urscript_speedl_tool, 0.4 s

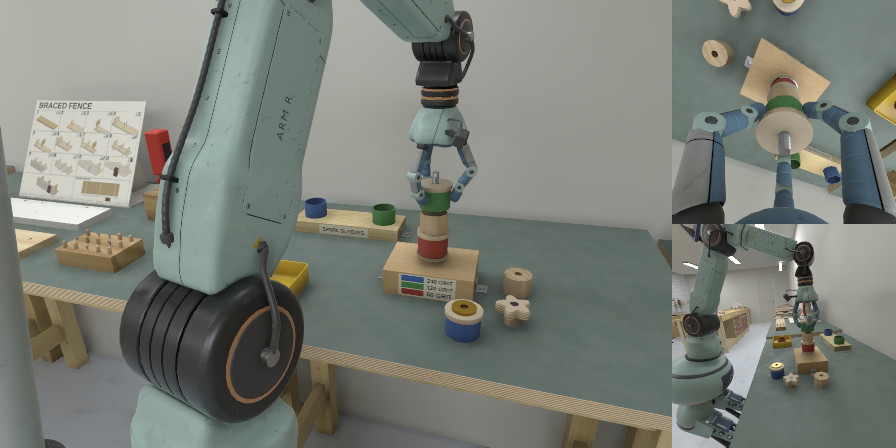R 161 276 759, 0 100 0, -94 0 35, 48, tips 0 -32 146, 28 16 147, -28 16 147. Base. Camera 458, -2 40 92, 100 5 0

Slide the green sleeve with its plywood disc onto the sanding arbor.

speedl(in_tool([0.000, 0.000, 0.014, 0.00, 0.00, 0.00]), a=5)
rq_move(196)
set_thumb([0.000, -0.003, 0.001])
set_index([0.000, 0.000, 0.000])
set_middle([0.000, 0.000, 0.000])
set_base([0.000, 0.000, 0.000])
